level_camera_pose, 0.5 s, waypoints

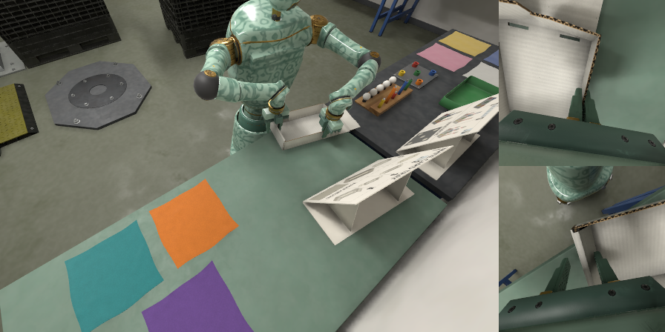R 118 776 748, 1 100 1, 95 -1 30, 46. L 350 780 718, -3 100 5, 31 5 -95, 2. Base. Camera 818, 0 82 57, 100 0 0
R529694437501600501595499530046 L588695429497600505531505405002 B500500500

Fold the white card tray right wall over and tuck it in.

R531696437499600501595500530044 L589698430499600505530506405000
